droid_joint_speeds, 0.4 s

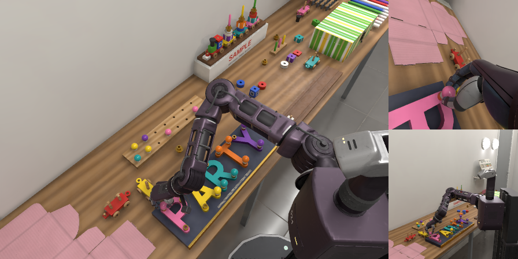R joints 98 43 -118 120 42 -66 97, 495 -123 74, 1 0 -100, 100 -6 1, 18, tips 13 21 105, 20 51 106, 6 52 105, -8 35 47, -18 35 42. Torso joints 645. Base. Camera 370 271 994, 3 -61 -79, -100 -4 -1

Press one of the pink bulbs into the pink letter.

[0.02, 0.01, 0.01, 0.00, 0.03, -0.01, -0.02, 0.96, 0.000, 0.000, 0.000, 0.000, 0.000, 0.000, 0.000, 0.000, 0.000, 0.000, 0.000, 0.000, 0.000, 0.000, 0.000, 0.000, 0.000, 0.000, 0.000]
